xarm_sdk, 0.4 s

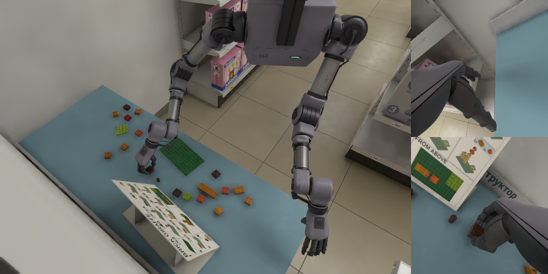R 352 -557 37, 2 -2 -100, 81 -58 3, 26, tips 15 27 124, 22 67 125, 5 67 125, -12 43 56, -28 40 51. L 621 139 103, 0 0 -100, -100 0 0, 96, tips 15 12 123, 26 -105 124, 5 -106 125, -16 -106 122, -40 -102 103. Base. Camera 963 -163 1121, -61 -10 -79, -12 99 -4
right.set_servo_cartesian([352.4, -557.2, 37.4, 178.5, 0.0, 54.4])
right.set_gripper_position(227)
right.move_thumb(15.3, 26.8, 124.1)
right.move_index(22.3, 67.4, 125.1)
right.move_middle(5.0, 67.4, 124.9)
right.move_ring(-11.8, 43.0, 55.7)
right.move_little(-27.7, 39.8, 51.0)
left.set_servo_cartesian([621.2, 139.5, 103.1, 180.0, 0.0, -90.0])
left.set_gripper_position(850)
left.move_thumb(15.0, 12.0, 123.1)
left.move_index(25.9, -105.4, 124.4)
left.move_middle(5.0, -106.2, 125.3)
left.move_ring(-16.1, -106.3, 121.7)
left.move_little(-39.7, -102.0, 103.2)
base.move(0.0, 0.0, 0.0)

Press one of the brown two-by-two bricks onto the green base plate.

right.set_servo_cartesian([310.1, -541.6, 53.5, 178.4, 0.0, 53.1])
right.set_gripper_position(90)
right.move_thumb(18.8, 55.0, 113.9)
right.move_index(21.3, 51.4, 120.0)
right.move_middle(5.0, 52.6, 119.0)
right.move_ring(-11.6, 43.1, 55.7)
right.move_little(-27.3, 39.2, 51.5)
left.set_servo_cartesian([621.1, 139.5, 103.1, 180.0, 0.0, -90.0])
